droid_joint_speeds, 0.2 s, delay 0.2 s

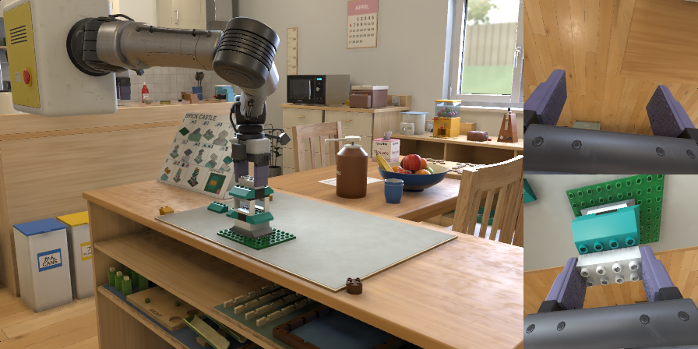R joints 80 77 -109 131 -111 70 54, 338 -355 154, 0 0 -100, 6 -100 0, 62. L joints -28 86 36 113 90 -98 21, 374 524 333, 0 0 -100, 0 -100 0, 94. Torso joints 578. Base. Camera -397 -1330 413, 61 77 -20, 78 -62 -1

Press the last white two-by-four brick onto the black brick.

[0.00, 0.00, 0.01, 0.01, 0.01, 0.01, 0.00, 0.22, 0.00, 0.00, 0.00, 0.00, 0.00, 0.00, 0.00, 0.00, 0.001, 0.000, 0.000, 0.00]
